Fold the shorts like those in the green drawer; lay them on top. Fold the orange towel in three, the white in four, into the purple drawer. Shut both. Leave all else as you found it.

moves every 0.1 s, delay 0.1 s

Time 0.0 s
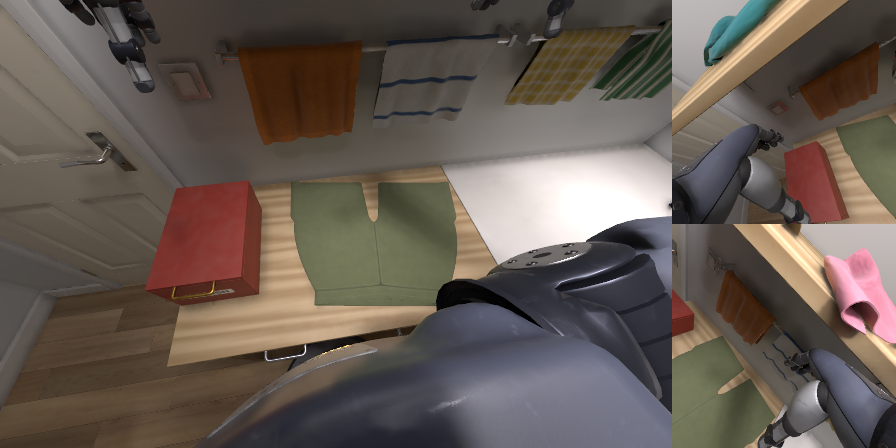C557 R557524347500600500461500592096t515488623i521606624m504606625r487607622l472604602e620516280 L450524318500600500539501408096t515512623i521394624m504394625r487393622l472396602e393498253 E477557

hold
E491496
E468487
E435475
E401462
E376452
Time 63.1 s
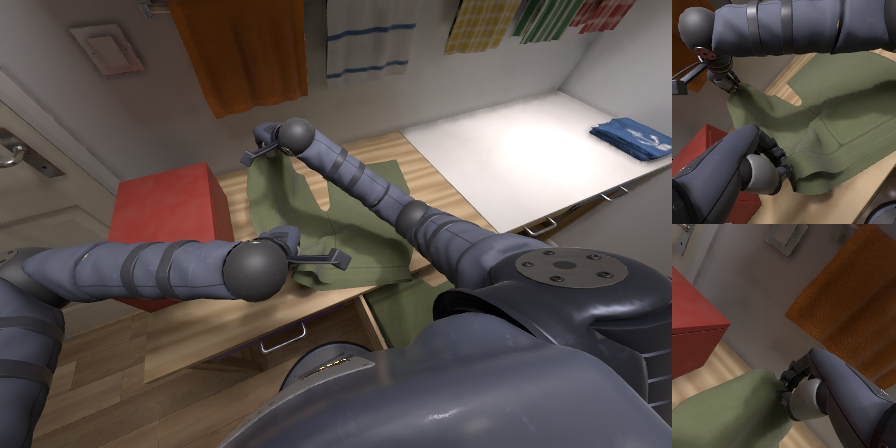C555 R450603381477593530442463573000t516547621i519562626m503558625r487553622l473555609e543603324 L476612304500600500508500400000t518452621i516439626m504444625r488449622l473447609e397572277 E475555

R472499496500496500500 L484500501500495500500 B493500475
R471499495500495500500 L484500500500495500500 B493500475
R471499495500495500500 L483500500500496500500 B493500475
R471500494500495500500 L484500500500496500500 B493500477
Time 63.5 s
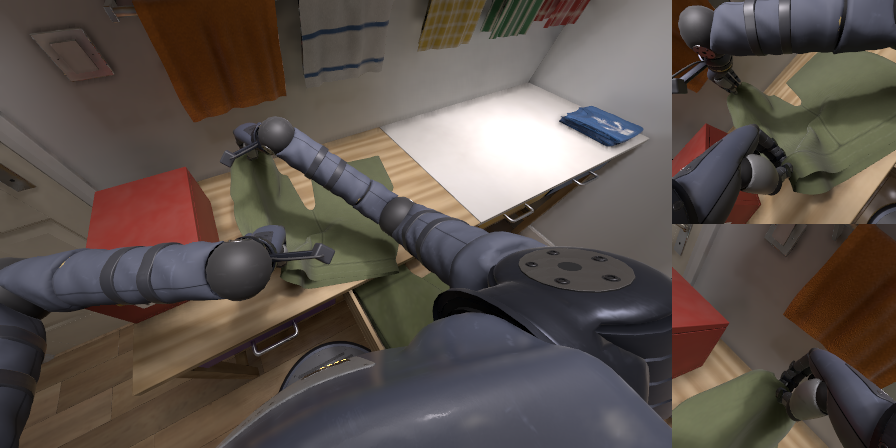C555 R437603380475593528438463569000t516547621i519562626m503558625r487553622l473555609e534601325 L469612304500600500515500401000t518452621i516439626m504444625r488449622l473447609e392572273 E475555

R472499493500495500500 L485499499500495500500 B494500478
R473500493500495500500 L485499499500495501500 B494500479
R474500493501496501500 L485500499500496501500e491495492 B494500480
R476500493500496501500 L485500499500496500500 B495500482
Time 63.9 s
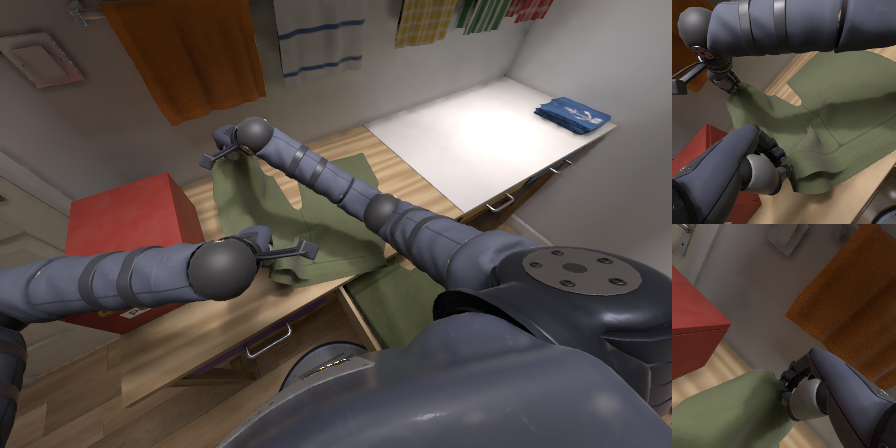C555 R425603377473593526433463564000t516547621i519562626m503558625r487553622l473555609e525598324 L463612304500600500521500402000t518452621i516439626m504444625r488449622l473447609e388572269 E475555

R478499493500496500500 L487500498500496500500 B495500484
R479499493500496500500 L488500497500496500500 B496500486
R481499492500497500500 L489500497500496500500 B496500488
R484500493500498500500 L490500498500497500500 B497500490
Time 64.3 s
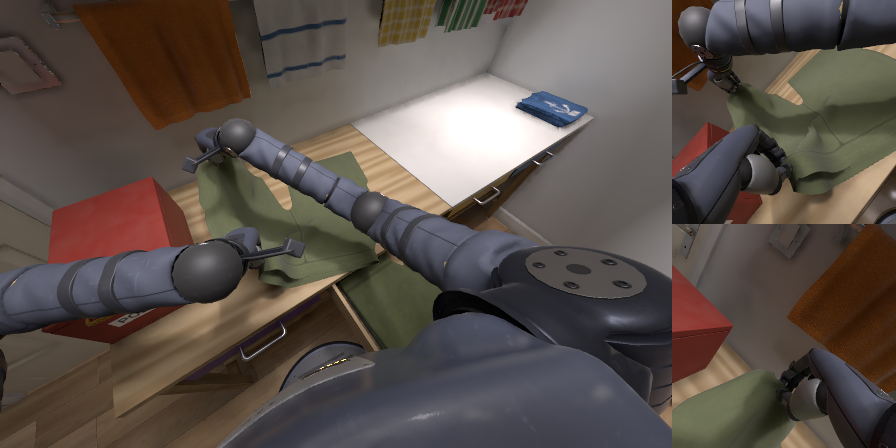C555 R416603374472593524429463560000t516547621i519562626m503558625r487553622l473555609e518595323 L457612303500600500527500404000t518452621i516439626m504444625r488449622l473447609e384571265 E475555

R485500494500498500500 L492500498500498500500 B497500492
R488499495500498501500 L493499497500498500500 B498500494
R490499495500498501500 L495499498500498500500 B499500496
R493500496501498500500 L496500498
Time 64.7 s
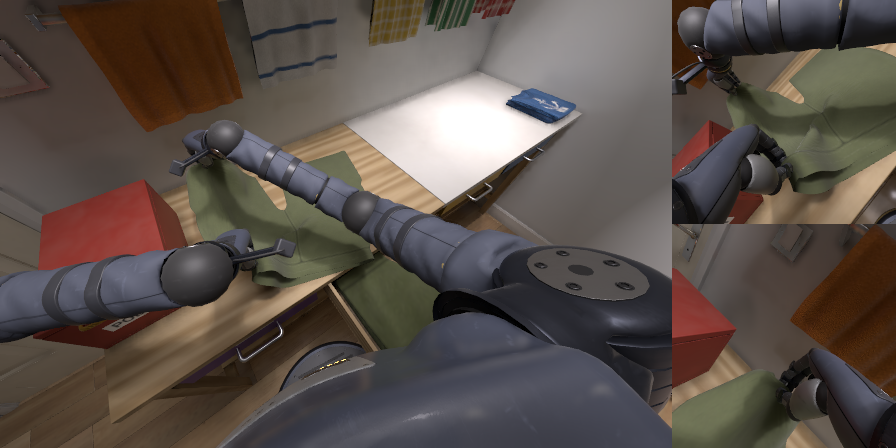C555 R410603372471593523428463558000t516547621i519562626m503558625r487553622l473555609e514594322 L454612303500600500530500405000t518452621i516439626m504444625r488449622l473447609e382571263 E475555

R494500496 L497500498500499500500
R495500496500499500500 L497500498500499500500
L498499498500499500500
R499499499
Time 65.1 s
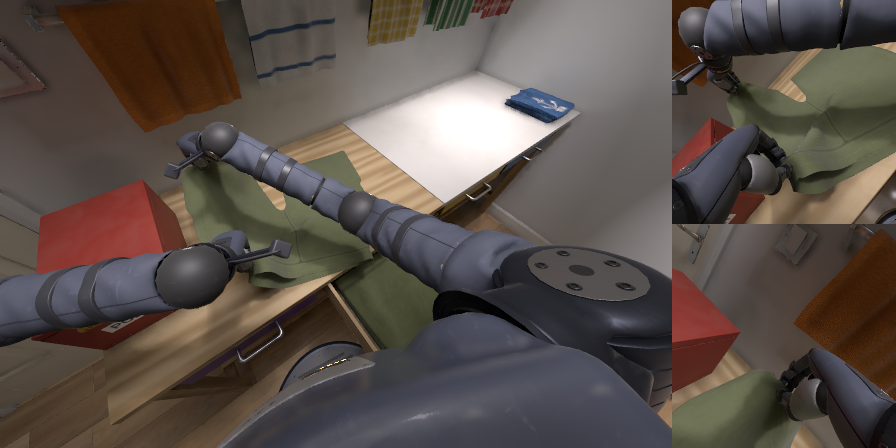C555 R407603370470593523426462556000t516547621i519562626m503558625r487553622l473555609e512593321 L452612302500600500532500405000t518452621i516439626m504444625r488449622l473447609e381571261 E475555

hold
hold
hold
hold
R508495504 L505497501500502500500
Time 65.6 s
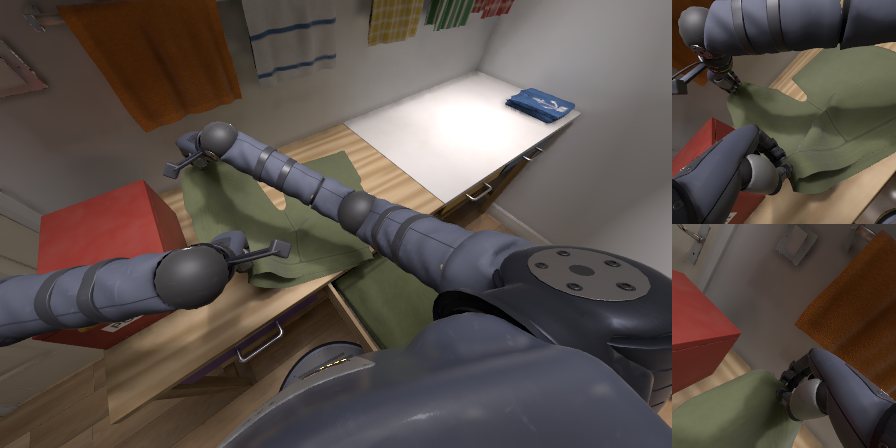C555 R407603370470593523426462556000t516547621i519562626m503558625r487553622l473555609e512593321 L452612302500600500532500405000t518452621i516439626m504444625r488449622l473447609e381571261 E475555

R516490509499501501500 L510494503500503500500
R521488512498501502500 L513493505500504500500
R521488512498501501500 L513493505500504500500
R520488511499501501500 L512493504500505500500
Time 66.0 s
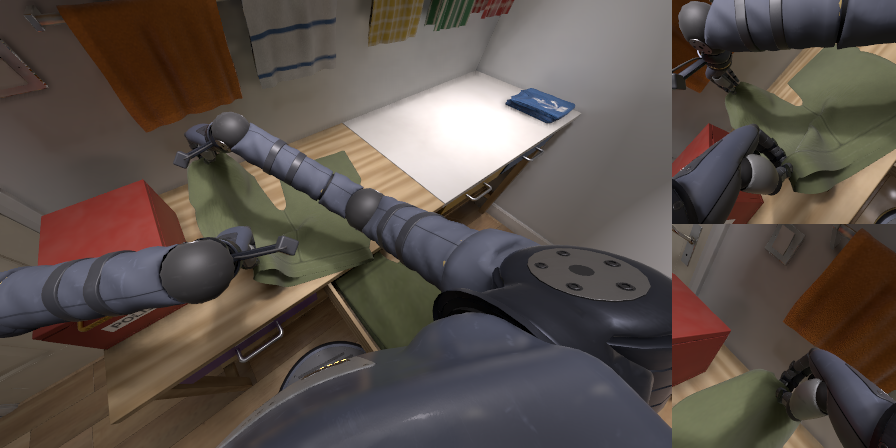C555 R414599373469593522428462558000t516547621i519562626m503558625r487553622l473555609e516593323 L456610303500600500528500404000t518452621i516439626m504444625r488449622l473447609e383571264 E475555

R519488510499501501500 L511494504500504500500
R519489510498502501500 L512494504500504500500
R519489511 L513493504500504500500
R520490512498501501500 L513494505500505500500
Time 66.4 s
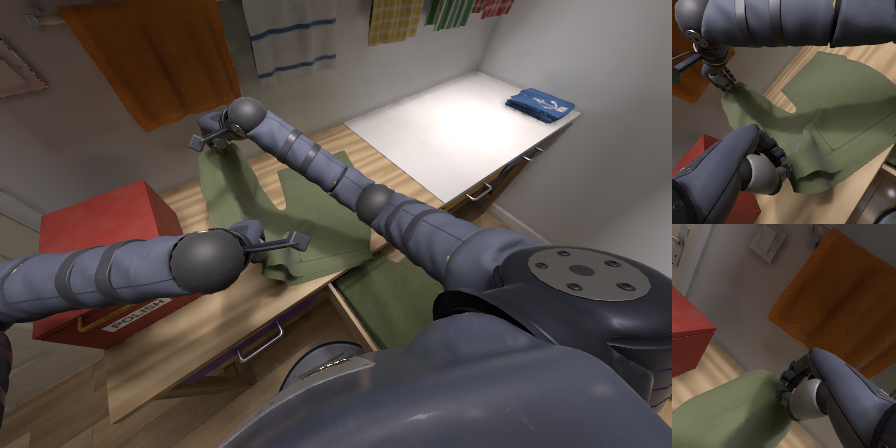C555 R422595378468593520429462560000t516547621i519562626m503558625r487553622l473555609e521593326 L461607305500600500522500402000t518452621i516439626m504444625r488449622l473447609e386569268 E475555

R519491511498501501500 L512495505500504500500
R519493510e517495509 L512496504500504500500
R519495510499501500500e518494509 L513496504500504500500
R519496511498502501500 L513497505500504499500
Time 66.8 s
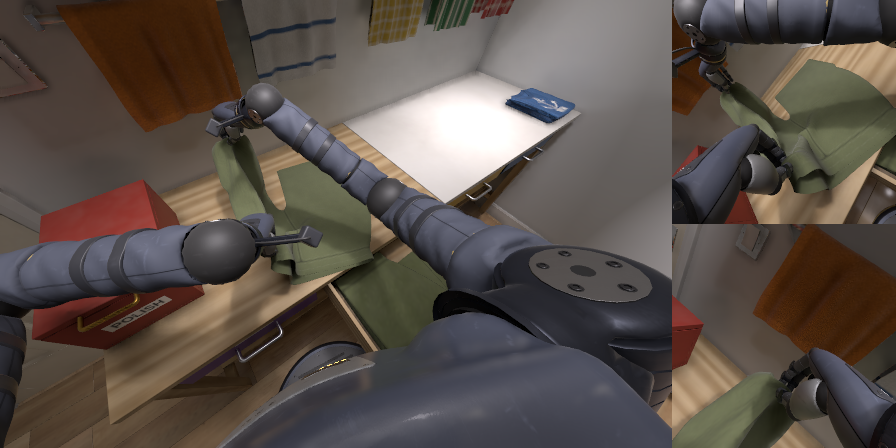C555 R430591382467593519430463562000t516547621i519562626m503558625r487553622l473555609e527591329 L466605307500600500515500401000t518452621i516439626m504444625r488449622l473447609e390568272 E475555

R519497511m501490495 L513497506500504499500i504523491
R519498510498501500500 L513498506500505500500e508495508
R518498510498501500500 L513498506501504500500
R519499510498501501500 L513498505500504500500t498476486r500501500
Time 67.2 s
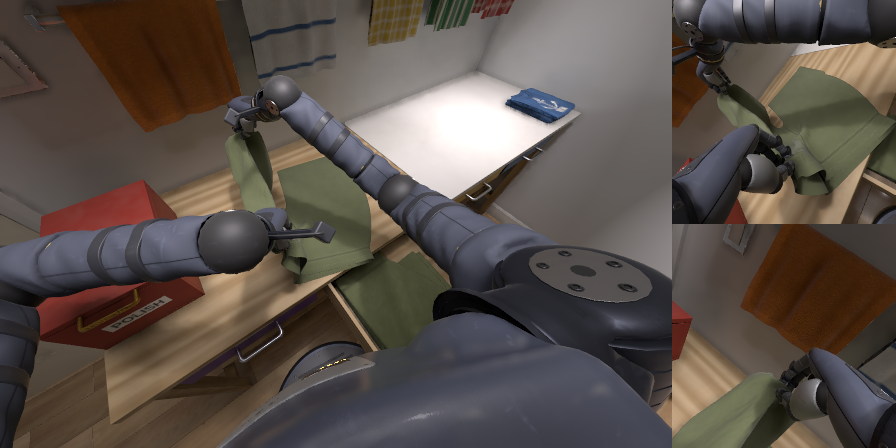C555 R438590387467593517432464564000t516547621i519562626m504558625r487553622l473555609e534591330 L472604309500600500509500400000t522451621i528440626m505450622r488449622l473447609e394568276 E475555

R519500510498501501500 L514499505500504500500t498476486m500503499
R519501511498501500500 L514500506500504500500l500501500
R518502511498501500500 L513501505500504500500
R519504511498501501500 L513502505500505500500
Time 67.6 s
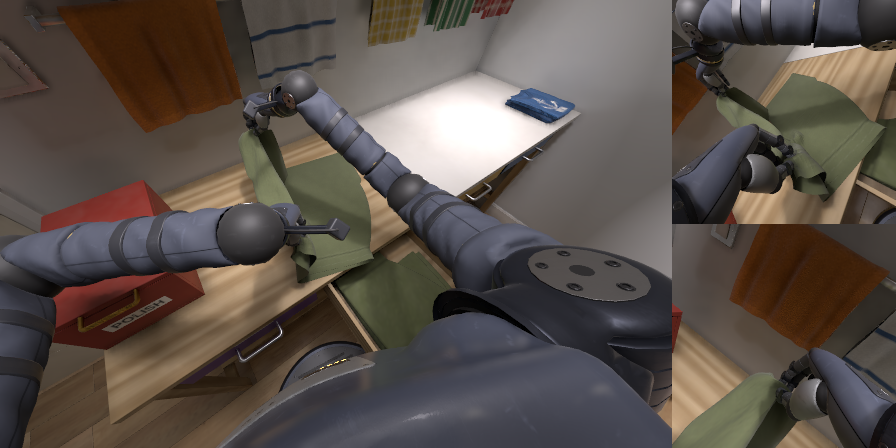C555 R446591391466593514433466566000t516547621i519562626m504558625r487553622l473555609e539591331 L478604312500600500503500400000t521450621i530441626m505452622r488450622l473448609e398567279 E475555

R518505510498501501500 L513503505500505500500
R519507511497501500500 L513504506500504501500m500502499
R519508511497501500500 L513505506501504501500
R519509512498501501500 L513506506501504501500
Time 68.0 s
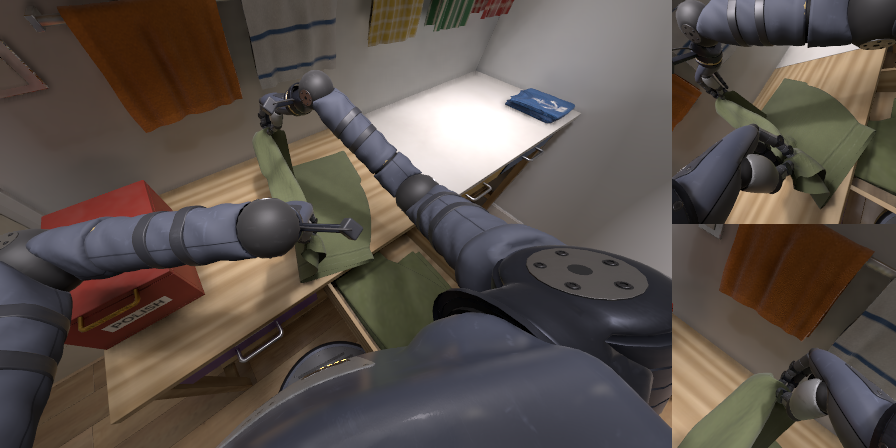C555 R454593396466593511434468568000t516547621i519562626m504558625r487553622l473555609e544591331 L483606314498600500497500400000t521450621i530441626m504452622r488450622l473448609e402568282 E475555

R519509511498501501500 L513506505500504501500
R519509511498501501500 L514506505500504501500
R519510511498501501500 L514506506500504500500e510499506
R518510511497500501500 L513506506500504500500
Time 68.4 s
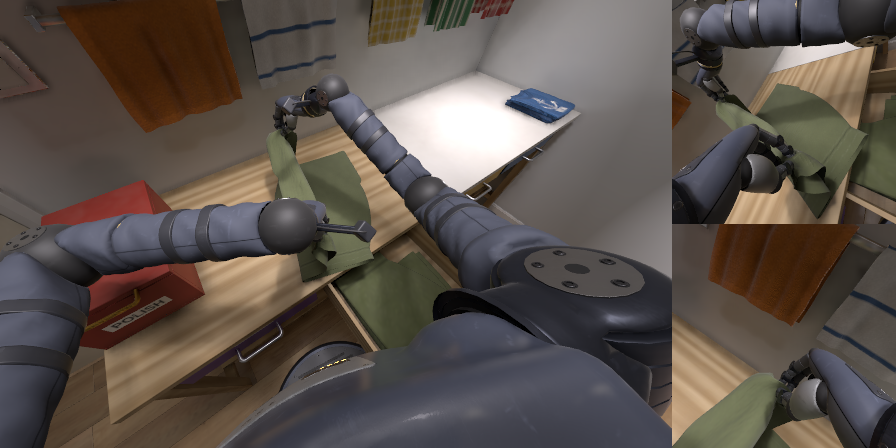C555 R462597400464593509436469570000t516547621i519562626m504558625r487553622l473555609e549592331 L489609317497600500491500400000t521450621i530441626m504452622r488450622l473448609e407569284 E475555

R519510512497500500500 L512506506501504501500
R518510512498501500500 L513507505501504501500
R518510511498501501500 L513507505500504501500
R518511510498501501500 L513507505500504501500
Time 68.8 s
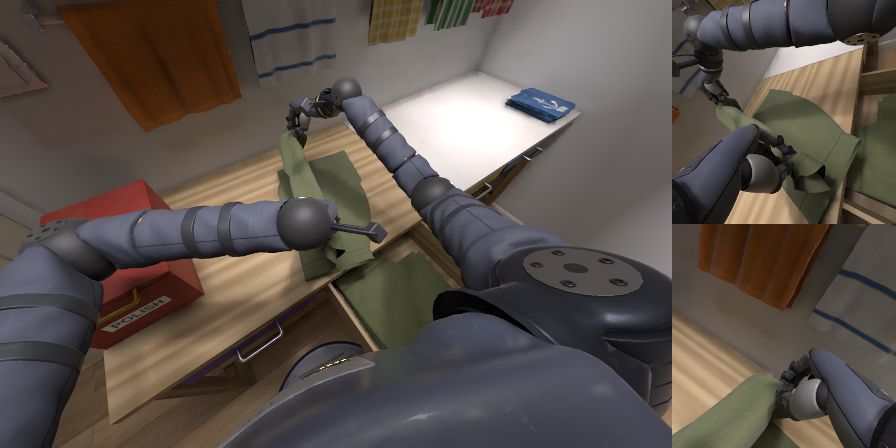C555 R470602405464593506437471572000t516547621i519562626m504558625r487553622l473555609e552592331 L494611319496600501485500401000t521450621i530441626m504453622r488450622l473448609e411568286 E475555

R518511510498501501500 L513508505500504501500
R517513510498501500500 L513509505500503500500
R517513510498501501500 L512509505500503500500
R516514509498501501500 L511510504501503501500
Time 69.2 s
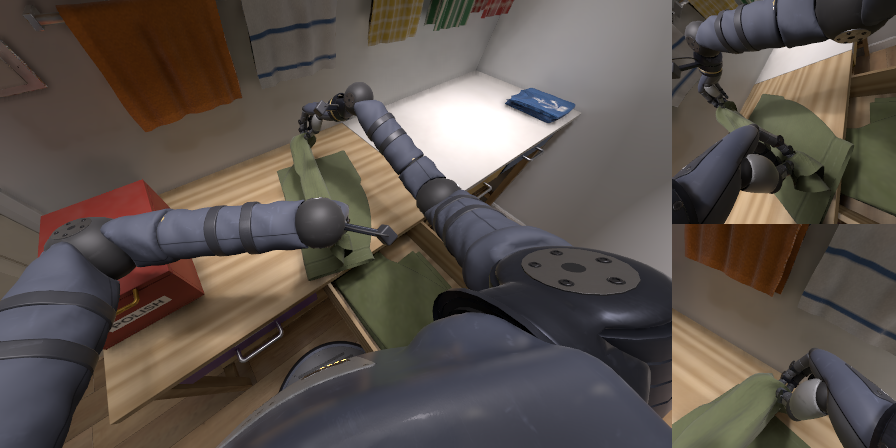C555 R477606409463593504438472573000t516547621i519562626m504558625r487553622l473555609e555593330 L499614321495600501480500402000t521450621i530441626m504453622r488450622l473448609e416570288 E475555

R516515509 L511510504501503501500
R515516509499501501500 L512511504500503501500e510509501
R515516509498501501500 L512511504500503501500e510518498
R515516509 L511511504501503501500
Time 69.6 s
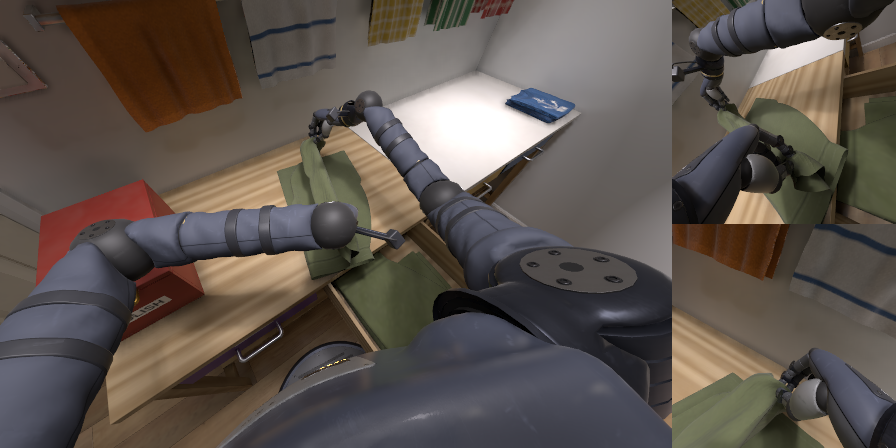C555 R484613413461592502439473575000t516547621i519562626m504558625r487553622l473555609e557594329 L504619323493600502476500403000t521450621i530441626m504453622r488450622l473448609e420572289 E475555

R515515509499501500500 L511511504501503500500
R515516508498501501500 L511511504500504500500e510512498
R515516508498501501500 L511512504500504501500e512518496
R515516509499501501500 L511512504501503501500e512515497
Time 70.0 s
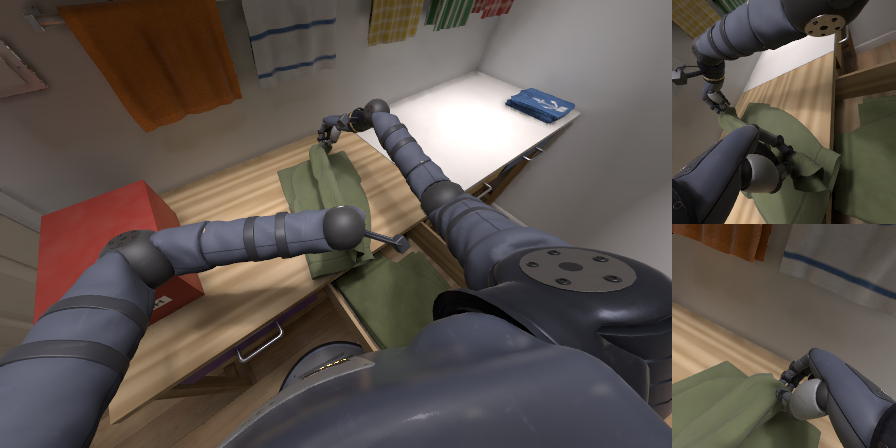C555 R491621417460592499440475576000t516547621i519562626m504558625r487553622l473555609e558594329 L509625325492600502470500404000t521450621i530441626m504453621r488450622l473448609e425579288 E475555

R515516509499501501500 L511511504501503501500e511509499
R515515509499501501500 L512511503500503501500e512511498
R514514508499501500500 L511511503500503500500e512516495
R509509505499501500500 L507507502e507512496
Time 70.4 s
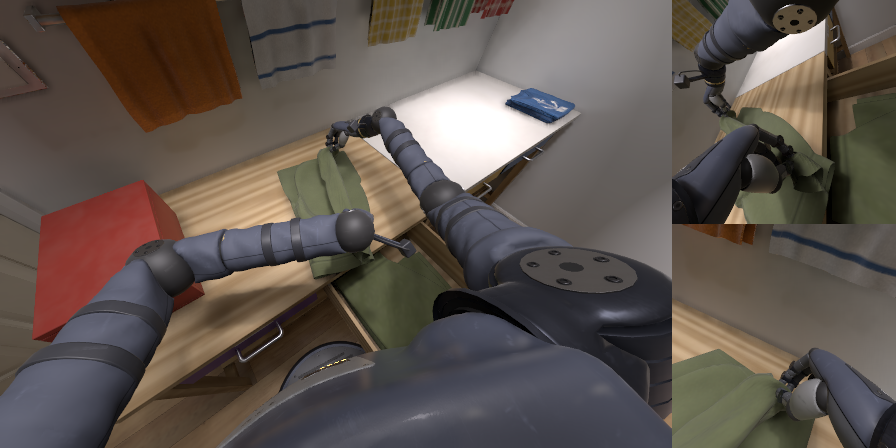C555 R497628421459591498442475577000t516547621i519562626m504558625r487553622l473555609e558594329 L514630327490599503466500406000t521450621i530441626m504453622r488450622l473448609e430584287 E475555

Le503505498
hold
hold
hold
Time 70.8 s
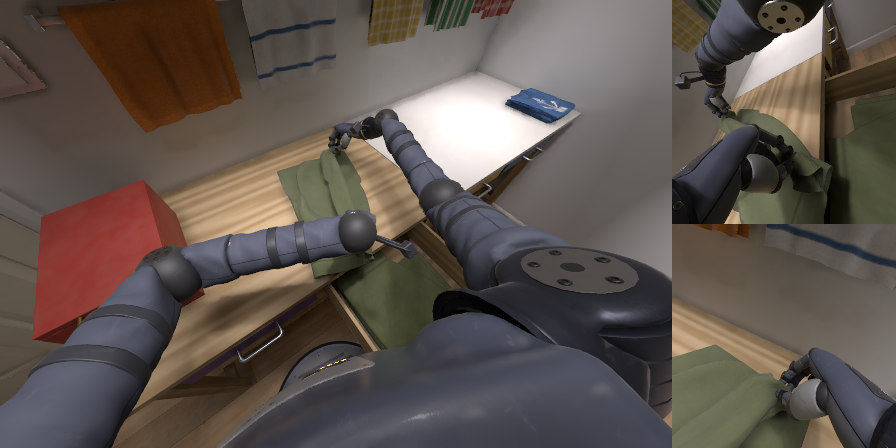C555 R499629422459591498442476578000t516547621i519562626m504558625r487553622l473555609e557593330 L515631328491599504466500406000t521450621i530441626m504453622r488450622l473448609e432587286 E475555

hold
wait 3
R492491496501500499500 L495495497500499500500
R484483491502499499500 L490490495500498500500
R480478488502499499500 L487487494500497499500
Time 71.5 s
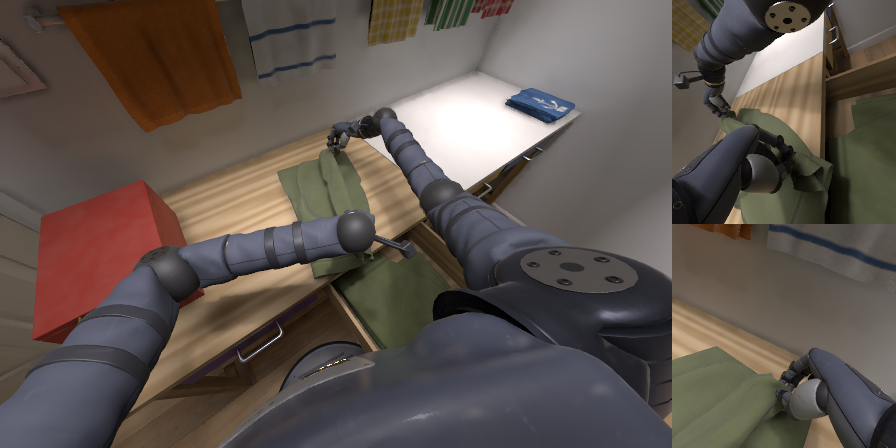C555 R497627420460591499442475577000t516547621i519562626m504558625r487553622l473555609e557594329 L514630327490599504467500406000t521450621i530441626m504453622r488450622l473448609e431587286 E475555

R480478488502499499500 L487487494500496499500
R480478489502499499500 L487488495499496499500
R480480489502499499500 L488489495499497499500
R480479489502498499500 L488488495500497499500
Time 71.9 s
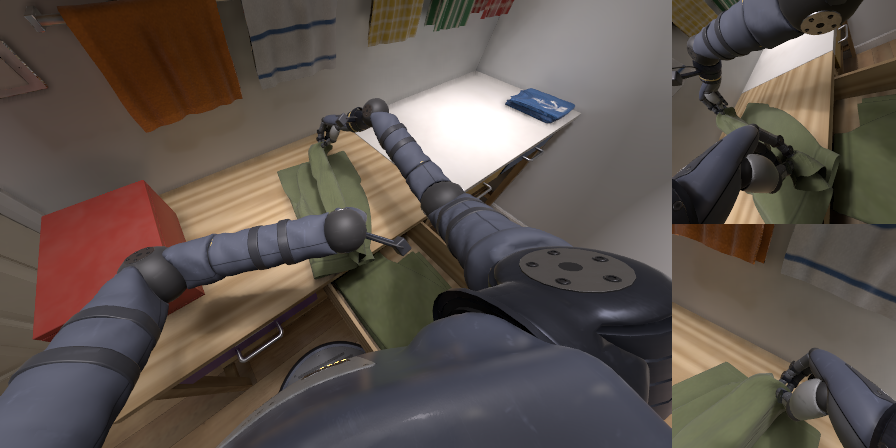C555 R488618416461592501440474576000t516547621i519562626m504558625r487553622l473555609e558594329 L509625325492600503472500404000t521450621i530441626m504453622r488450622l473448609e426586285 E475555

R480479489502498499500 L488488495500497499500
R480479488502499499500 L487488495499497499500
R480480488502499499500 L487488495499497500500
R481480489503499499500 L487489494500497500500
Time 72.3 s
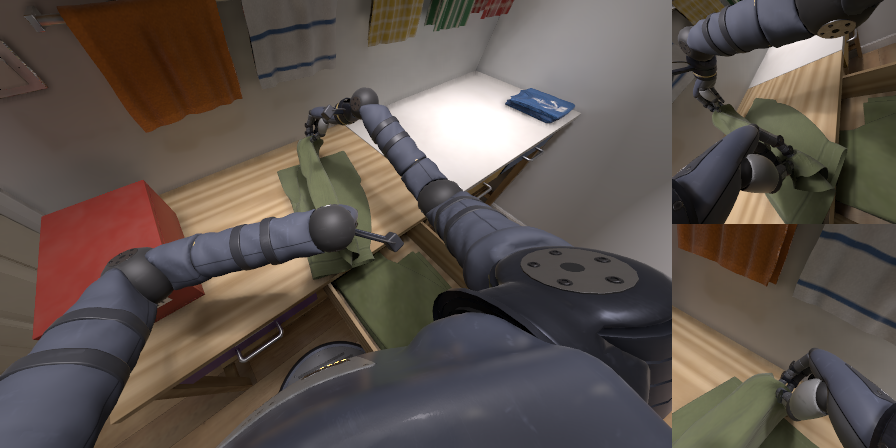C555 R481610412462593502438473574000t516547621i519562626m504558625r487553622l473555609e556594330 L504620323493600502475500403000t521450621i530441626m504453622r488450622l473448609e422585284 E475555

R481480489503500500500 L487489494500496499500
R481481489503500500500 L487489494500496498500t502479487i490520492
R481481489503500500500 L487490494499497499500i490518492
R481482489503500500500 L487490494499497499500e489495498
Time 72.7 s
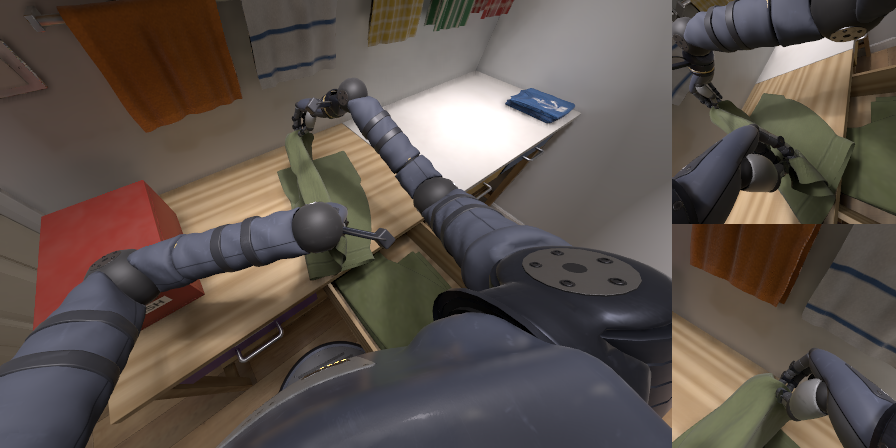C555 R472601407463593507437470572000t516547621i519562626m504558625r487553622l473555609e554593330 L498615320495600502481501402000t516445618i530445625m504450623r488450622l473448609e417585283 E475555

R481482489503500500500e494495504 L487490494500497499500t503482489m501505498e488494498
R481482489503500500500 L487490494500497499500i493519492
R481481489503500500500 L486490494500496499500
R481482488503500500500 L486489494500497499500r500501500
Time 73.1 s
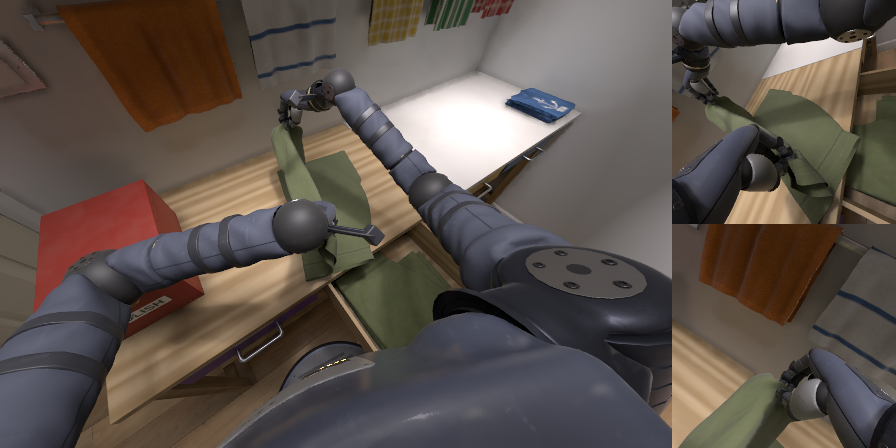C555 R463593402464592511437467571000t516547621i519562626m504558625r487553622l473555609e551591332 L492611318497600501486500401000t516444618i529445625m505450623r488450622l473448609e413583282 E475555

R481481488503500499500 L486490494499497499500i490516493l500501500
R481481489503500499500 L487490494499497498500
R481482489503500500500 L487490494500497498500i491517492e488490497
R482484489 L487491495500497499500i495521490e487486498
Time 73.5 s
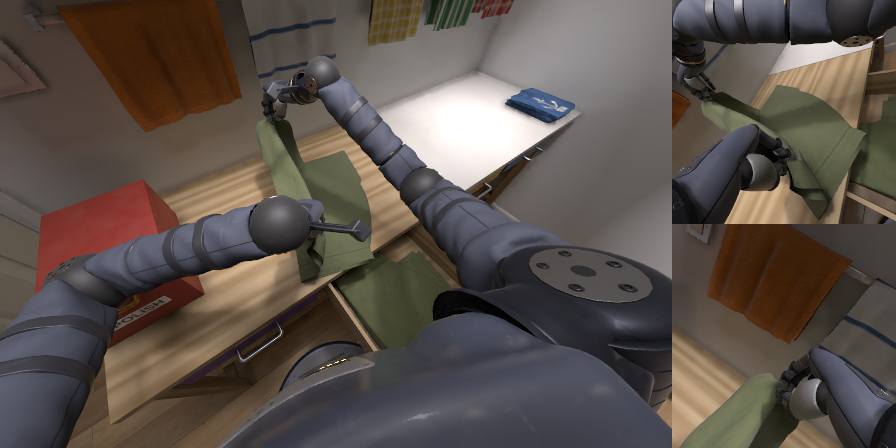C555 R455586398464592515437465569000t516547621i519562626m504558625r487553622l473555609e546588333 L486606316499600500490500400000t514442617i524443626m504449624r488451622l473449609e408582280 E475555

R482488489502500500500 L488492495500497500500r500501500e488485499
R484493491 L490495495499497500500e490487499
R486498493501500500500 L492498496m501507496e490489498
R488502494 L493500497500499500500e491491497
